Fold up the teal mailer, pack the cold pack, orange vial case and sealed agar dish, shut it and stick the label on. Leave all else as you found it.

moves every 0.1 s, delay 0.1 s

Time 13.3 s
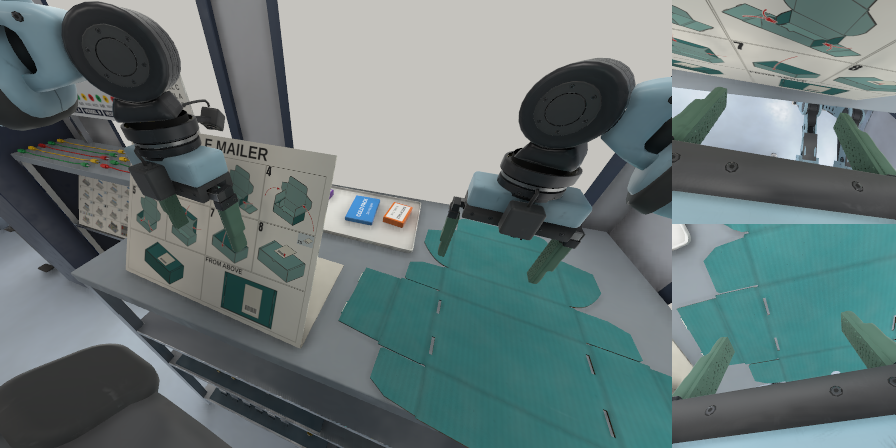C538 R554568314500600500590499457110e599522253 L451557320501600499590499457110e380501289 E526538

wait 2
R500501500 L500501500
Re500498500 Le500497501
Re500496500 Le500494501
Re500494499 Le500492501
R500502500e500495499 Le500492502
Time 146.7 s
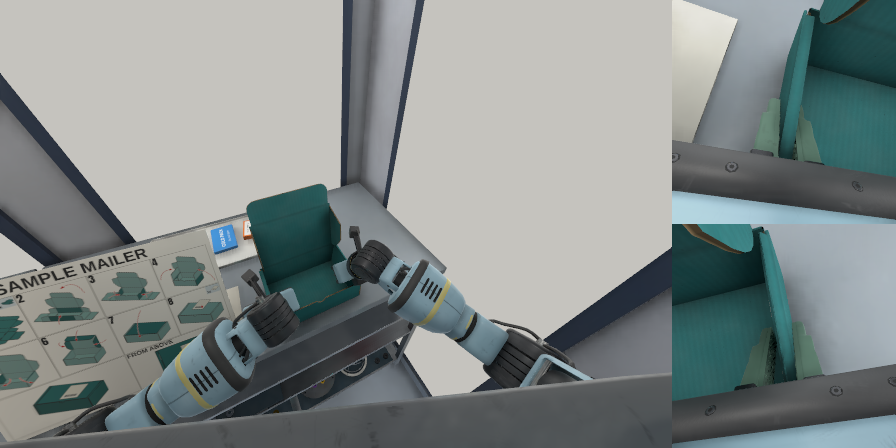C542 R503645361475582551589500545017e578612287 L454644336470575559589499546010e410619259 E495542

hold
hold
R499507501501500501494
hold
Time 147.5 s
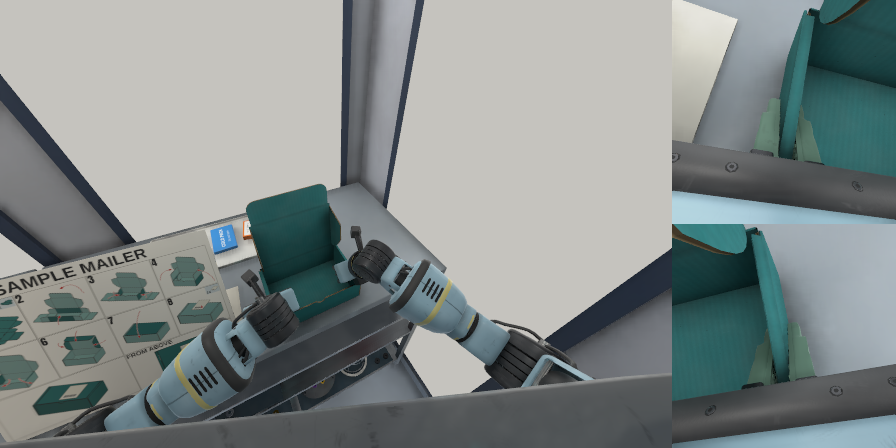C542 R504645361474582551589500545009e578612287 L454644336470575559589499546010e409619259 E495542

hold
R497508499
hold
hold
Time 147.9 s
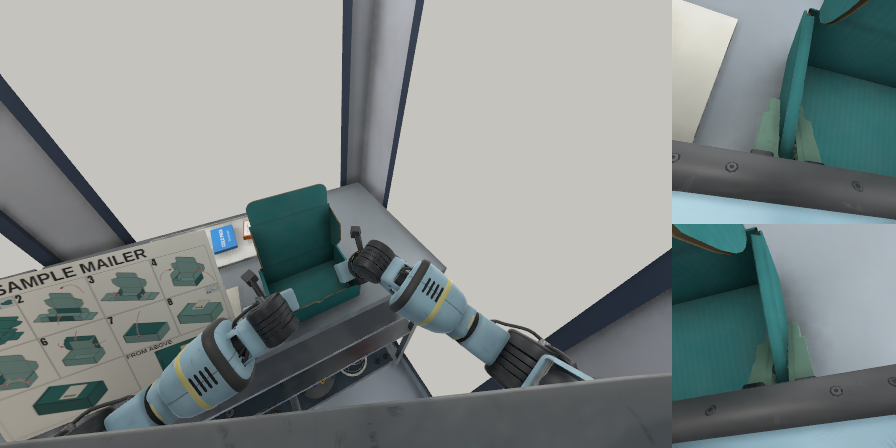C542 R504646361474582551589500545009e578612287 L454644336470575559589499546010e409619259 E495542

hold
hold
hold
R496509502507500504500 L501509501503500502500
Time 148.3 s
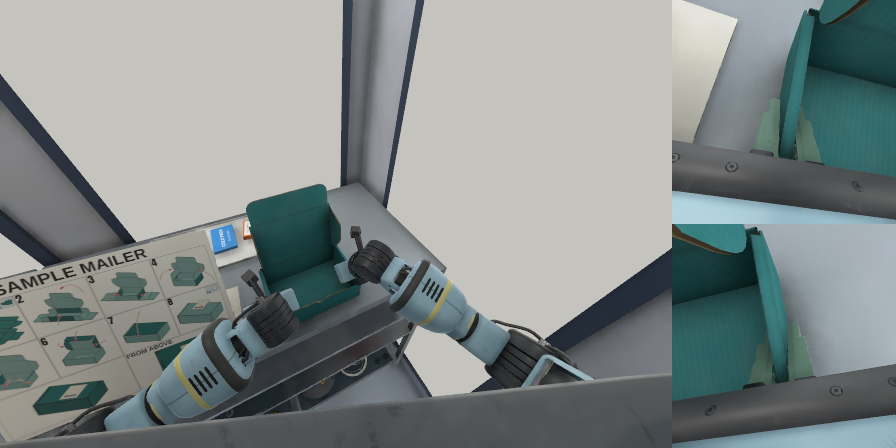C542 R504646361475582551589500545008e578612287 L454644336470575559589499546010e409619259 E495542

R495510503513500507500 L501510502503501502500
R495511503511500506500 L501511502
R496514502507500504508
R496514502
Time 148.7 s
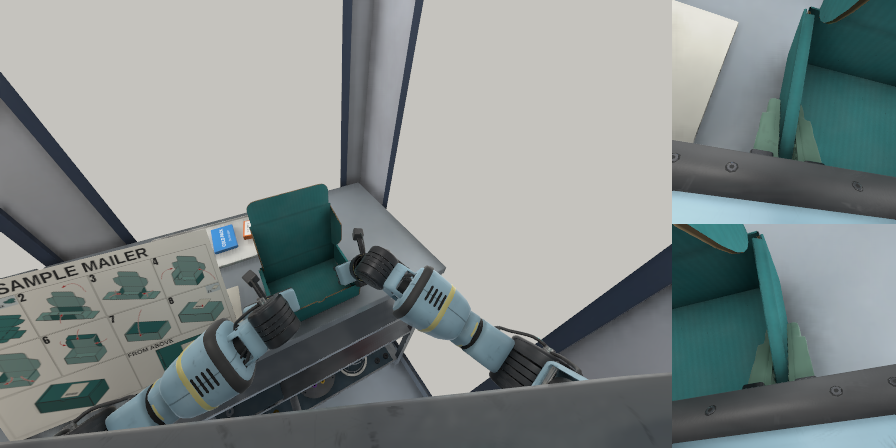C542 R504645363471577558589500545009e580613285 L454644336470575559589500546010e409619259 E495542

hold
hold
hold
hold
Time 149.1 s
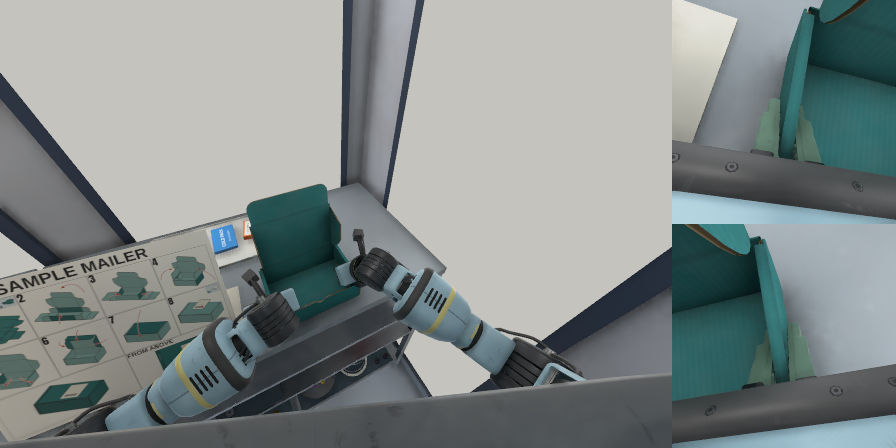C542 R504645363471576558589500545009e580614284 L454644336470576558589500546010e410619259 E495542

hold
R497510500 L501507503
R497506500 L501503503
R497503500 L501500503
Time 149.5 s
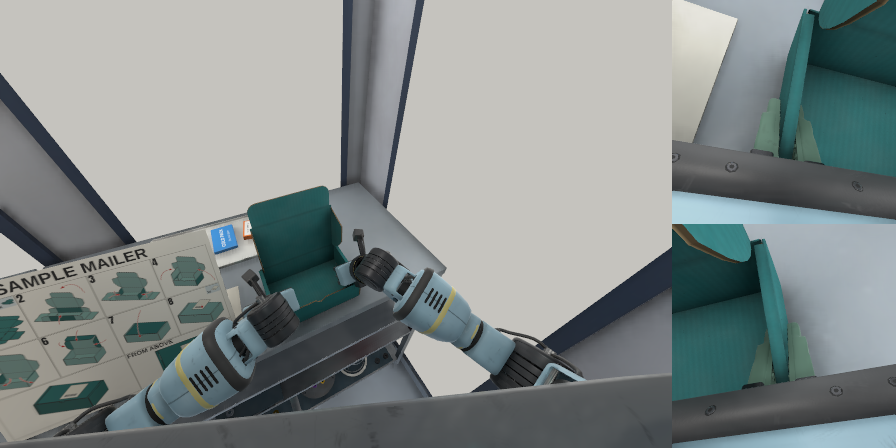C542 R504645362471576559589500545009e580614284 L454644336470575558589500546010e410619259 E495542

R499500501 L502497504
R508500504503503502500 L510497512503504501500
R519502507502506501500e512498495 L519498520502506500500
R526503507500507501500 L525500522501508499500
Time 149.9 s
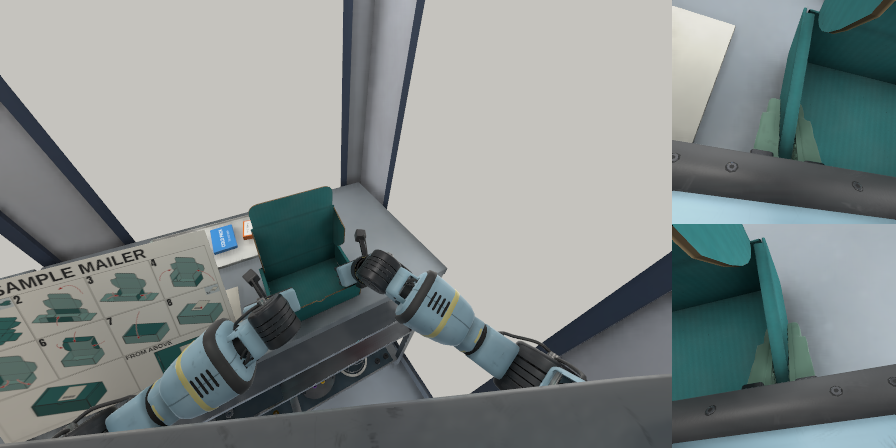C542 R507643363472573562591500542009e583614282 L456643338470573562591501543010e412618261 E495542

R527504507500507500500 L526501522500508499500
R526504506500507500500 L526501522500508499500
R525504506500507500500 L525501522500508499500e514493517
R525504506500507500500 L526502521500508499500e514492517
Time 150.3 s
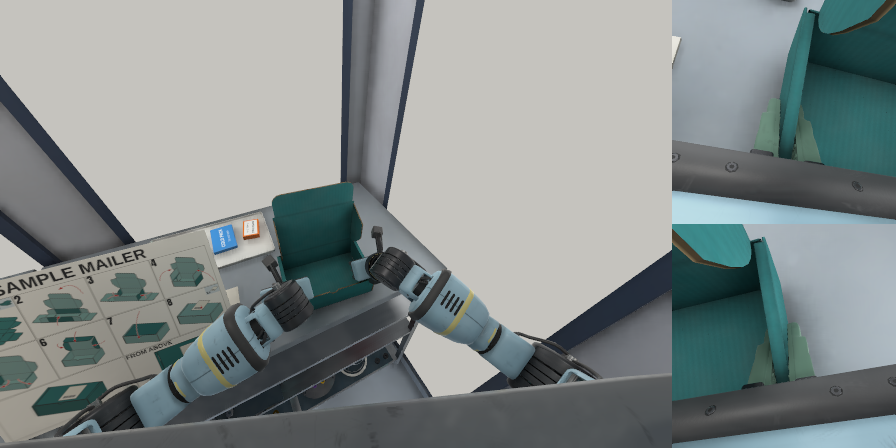C542 R518643367479573565595500532009e588613281 L465643348478573565595500532010e417616268 E495542

R524504506500507500500 L526502521500508499500
R520504505500506501500 L523501518500507499500
R514504503500504501500 L518501513500505499500
R507504501 L512501507
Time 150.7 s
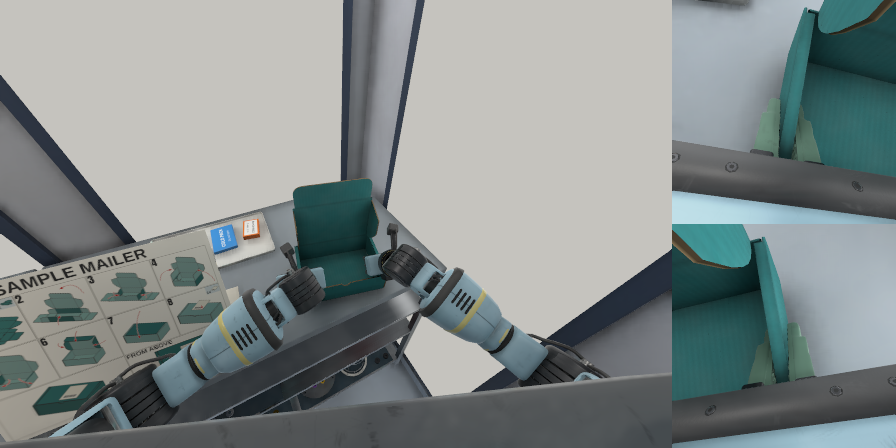C542 R528644370485573566598500522009e591612280 L473643357484573566597501523010e422613274 E495542

hold
L505501501
hold
R498504499500500501523 L504501500500501499522
hold
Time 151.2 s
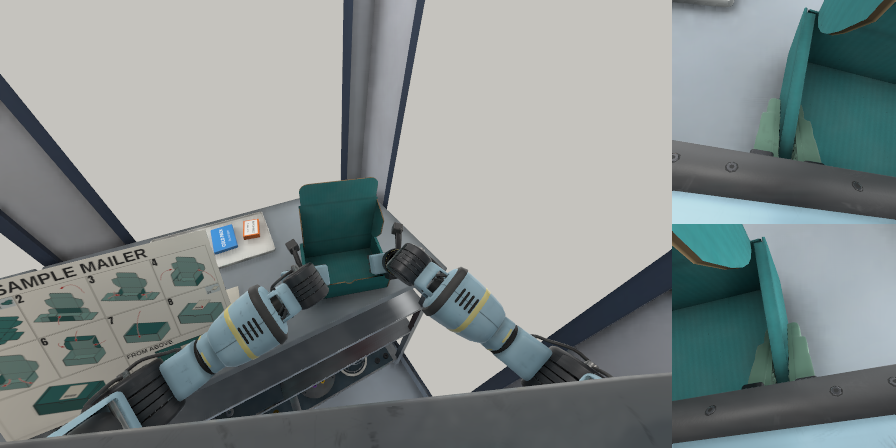C542 R530644370486573567598500521009e591612280 L474643358485573566598500521010e423613274 E495542

L503501500
hold
R500501499 L501499500
R501491495 L501489496
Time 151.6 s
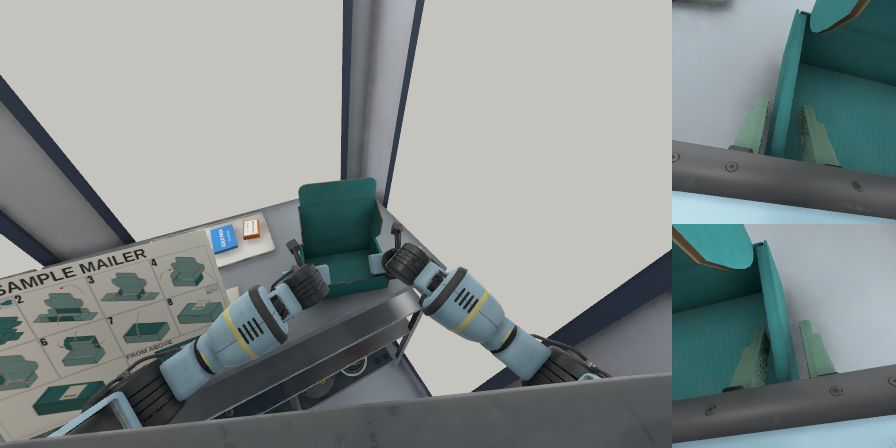C542 R529644370486574566598500521032e591612280 L475643358486573567598500521032e423613274 E495542

R503479491 L501477490
R506466485502500500500 L500466484501499500500
R508462480502500500500 L498463479e494496503
R512469479502500500500 L489470477494500499500
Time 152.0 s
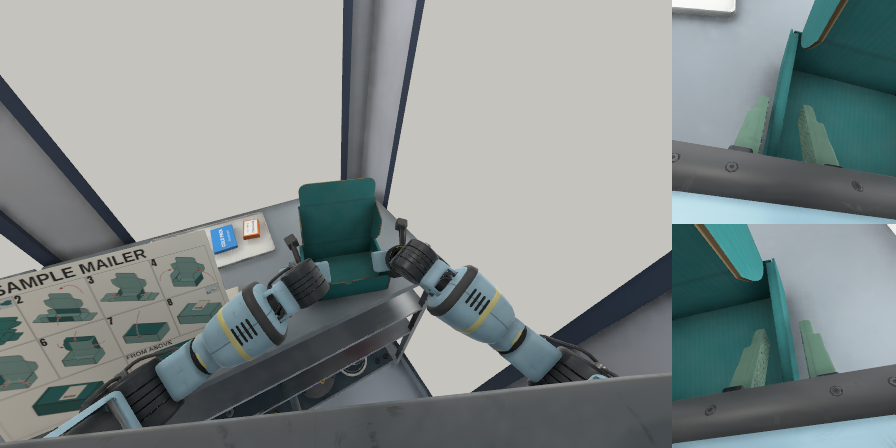C542 R531630364485572568598500521032e596611278 L476629351486573567598499521032e421612275 E495542

R516479480 L480479477488500498500
R515487483501500500500 L477487480486500498500
R512491488 L481492485488500498500
R507496493 L489497492493500499500
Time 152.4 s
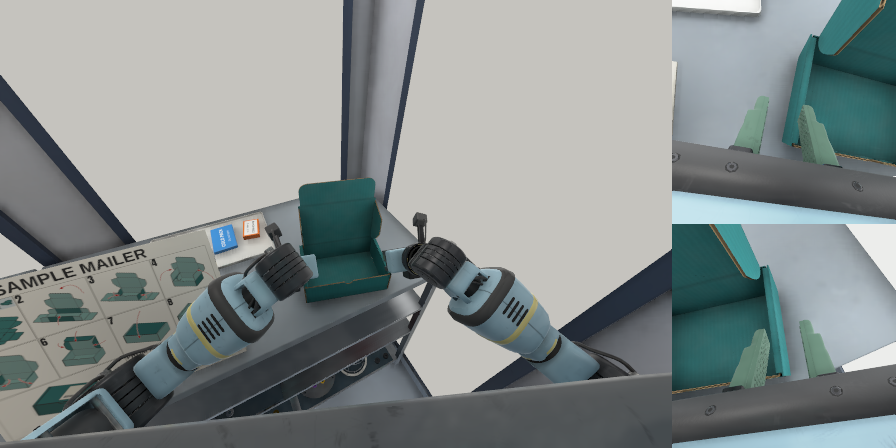C542 R537623357485571569598500521032e604609274 L468622343489582556598500521032e416611275 E495542

L496500497
hold
hold
hold
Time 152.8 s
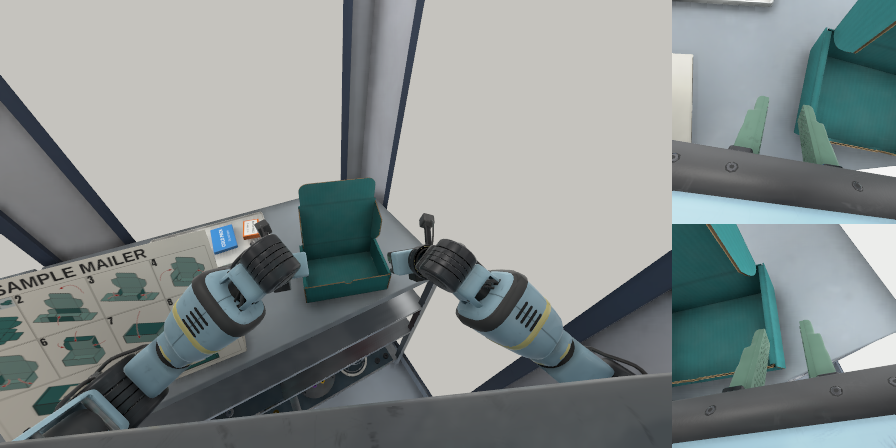C542 R538623356485571569598500521032e604608274 L466621342489585552598500521032e416611275 E495542

hold
hold
L500500499
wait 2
L499501500
hold
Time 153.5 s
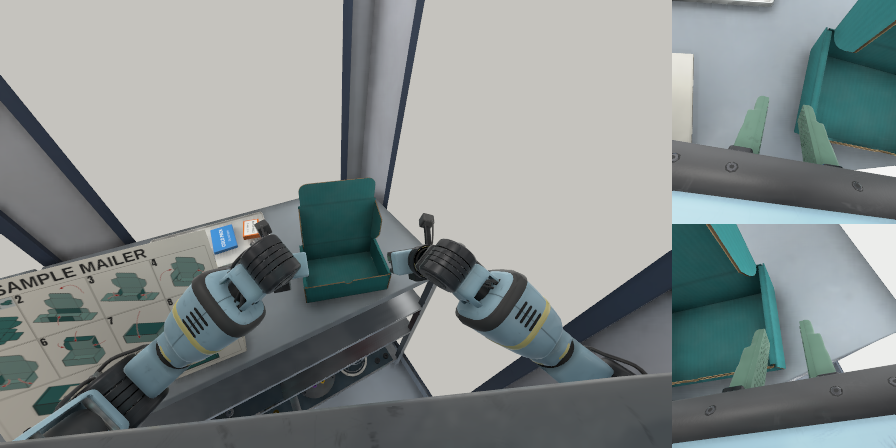C542 R538623356485571569598500521032e604608274 L466621342489585552598500521032e416611275 E495542

Le494494505
L501500500e484483513
L501501500e478475518
Le478472518
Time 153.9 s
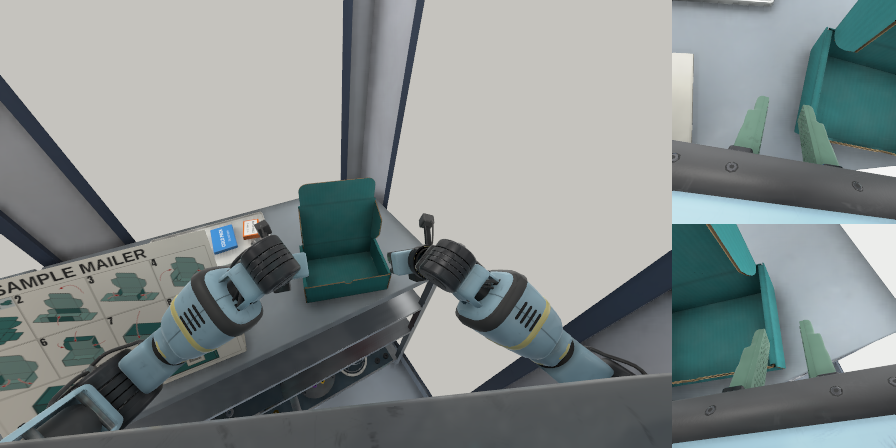C542 R538623356485571569598500521032e604608274 L466621342489584553598500521032e410605279 E495542

L500501500499500499500e480471518
L501500500e482469517
Le484468516
L500500500e486466516
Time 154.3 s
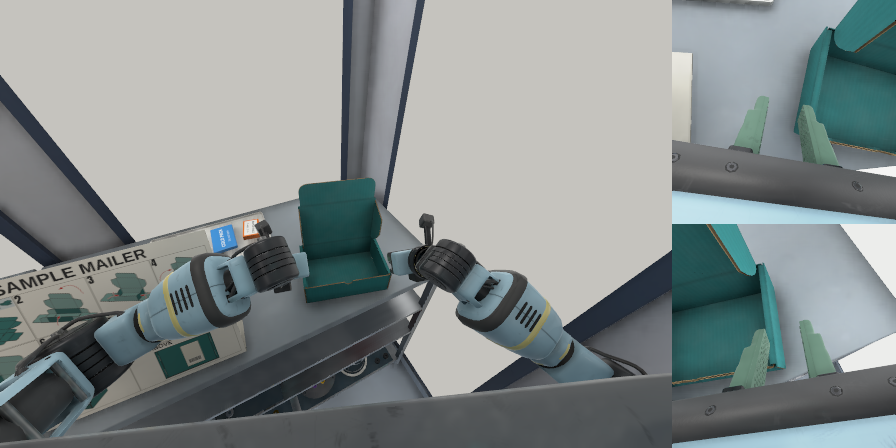C542 R538623356485571569598500521032e604608274 L466621342489585552598500521032e402591287 E495542

L500501499499501500500e489466515
Le491465514
L500500500e494464513
Le496463513
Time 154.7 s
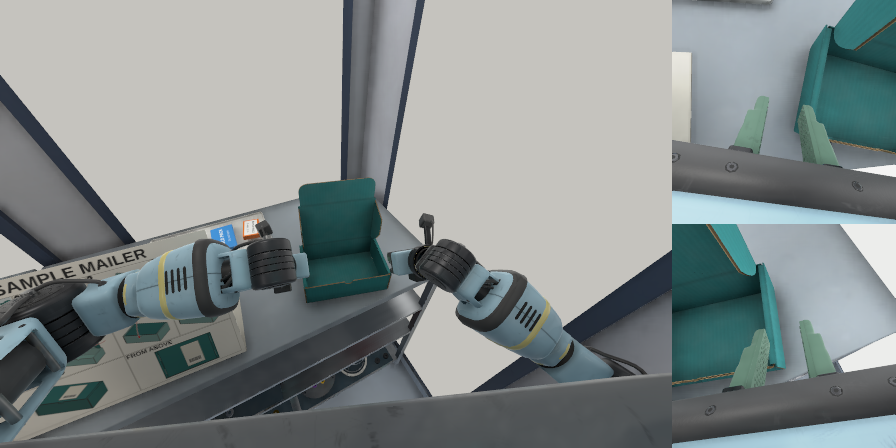C542 R538623356485571569598500521032e604608274 L466621342489585552598500521032e398576293 E495542

L501501499e499462513
L501501499e501463511
Le504462510
L500500500499501500500e506461509
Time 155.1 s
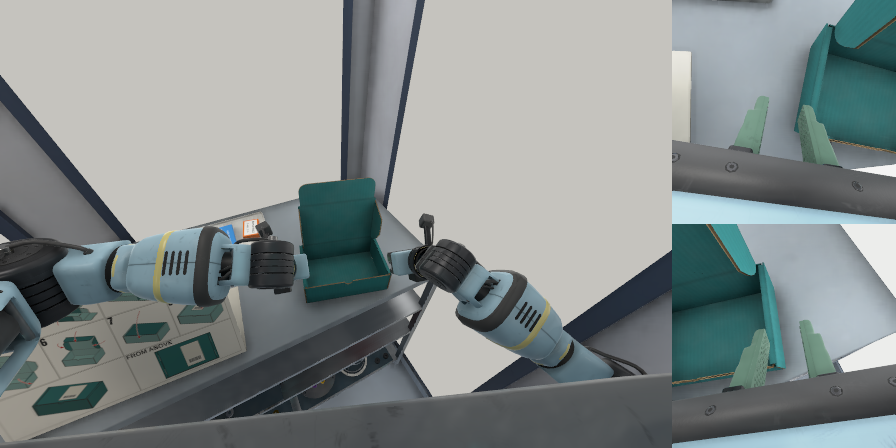C542 R538623356485571569598500521032e604608274 L466621342489584552598500521032e399559298 E495542

L500501499e509462508
Le512461507
Le515461506
L500501499499500500500e518462505
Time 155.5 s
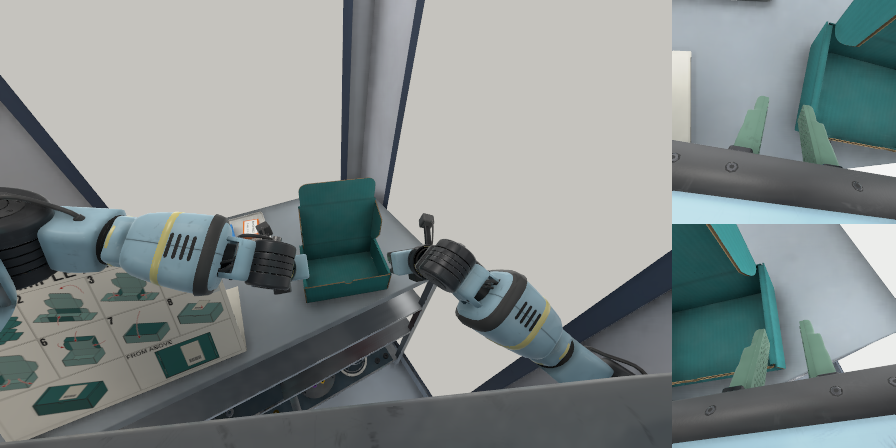C542 R538623356485571569598500521032e604609274 L466621342489584552598500521032e404543301 E495542

L499501499e518467503
Le511481501
hold
hold
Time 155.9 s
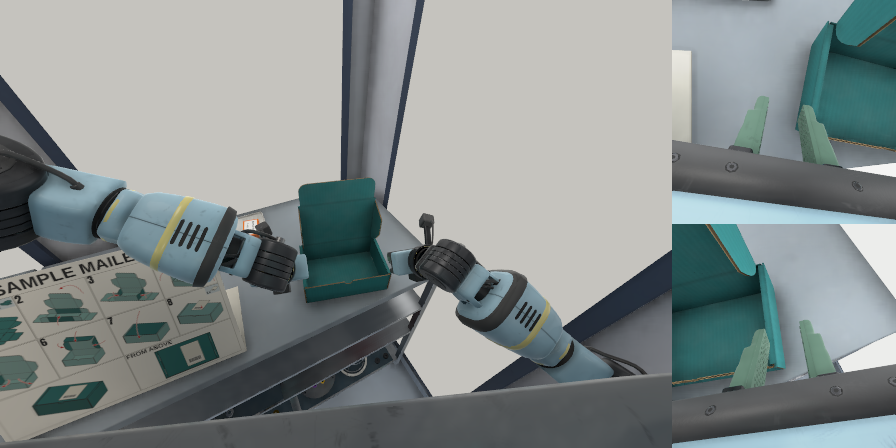C542 R538623356485571569598500521032e604609274 L466621341489585552598500521032e408533302 E495542

hold
hold
hold
L499500500 B500500498
L498500499500499500500 B500501496
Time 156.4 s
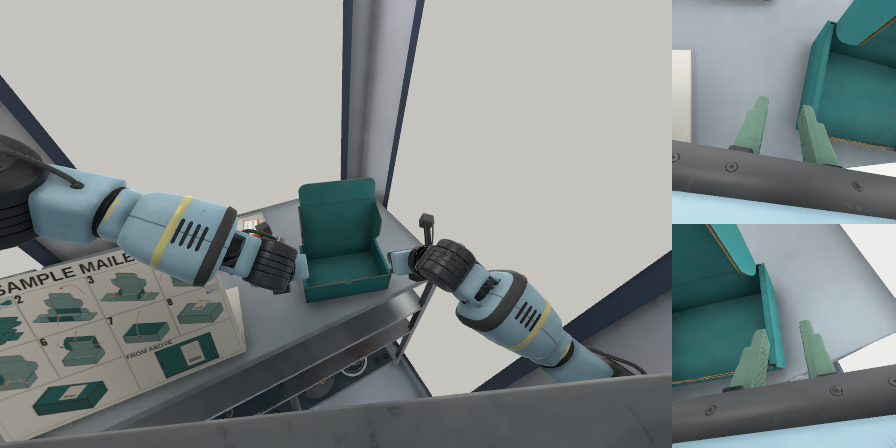C542 R538623356485571569598500521032e604609274 L466621341489585552598500521032e408534302 E495542

L497500498500498500500 B500502494
L496500498500498500500 B500503492
L494500498500498500500 B501503490
L494500497500498500500 B501504488
